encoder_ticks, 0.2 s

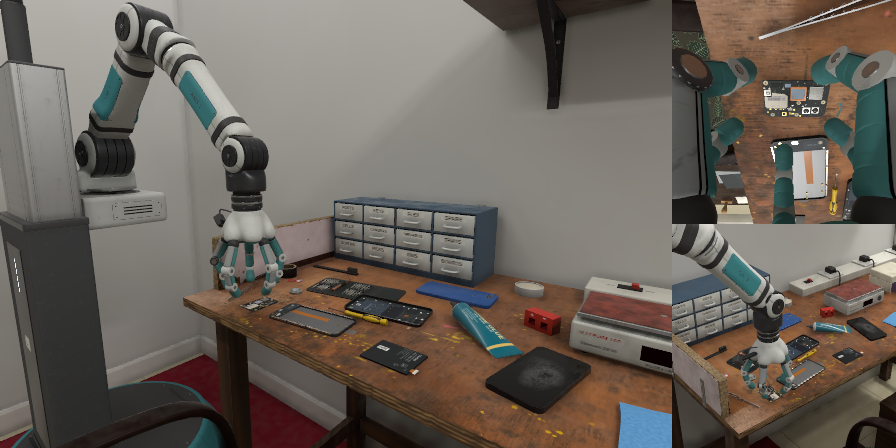R joints 84 36 101 0 42 -30, 118 -540 48, 0 0 -100, 59 -81 0, 76, tips 0 -46 147, 44 -14 146, 27 37 147, -27 37 147, -43 -14 147. Torso joints 599. Camera -324 -1149 296, 75 64 -17, 65 -76 -1
3001,2459,3201,2044,2531,1711,76,0,-46,147,44,-14,146,27,37,147,-27,37,147,-43,-14,147,599

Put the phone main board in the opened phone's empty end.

3001,2461,3201,2044,2529,1712,71,0,-44,147,42,-14,146,25,34,146,-26,35,146,-41,-13,146,599
